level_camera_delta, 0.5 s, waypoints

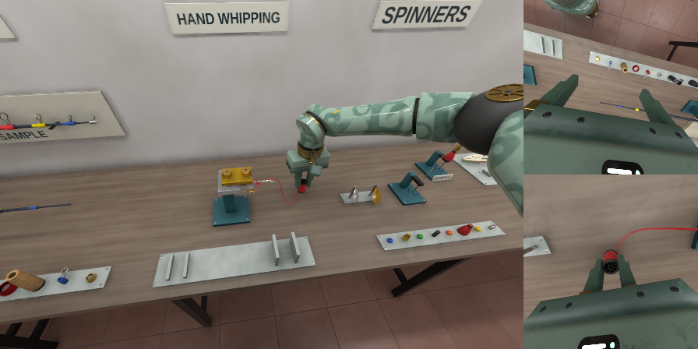R 130 459 420, 1 100 -1, -98 0 -22, 25. L -465 241 133, 0 100 0, -99 0 -14, 110. Base. Head -8 45. Camera 524, 0 71 71, 100 0 0

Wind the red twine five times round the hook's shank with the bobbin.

R500531511501499500475 L500500500 B500500500
